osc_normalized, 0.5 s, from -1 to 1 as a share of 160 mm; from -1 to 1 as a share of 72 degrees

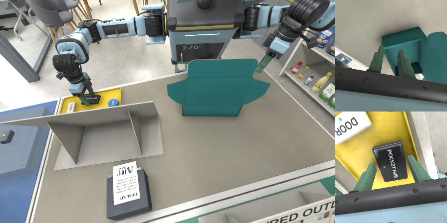R 438 -568 24, 0 0 -100, -100 -4 0, 67. L 436 200 181, -1 -26 -97, 87 -48 12, 29. Base. Camera 970 -117 587, -62 -8 -78, -4 100 -7

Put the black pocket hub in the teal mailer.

[-0.001, 0.000, -0.015, 0.000, 0.000, 0.000, 0.21, 0.000, 0.000, 0.000, 0.000, 0.000, 0.000, 0.48, 0.000, 0.000, 0.000]
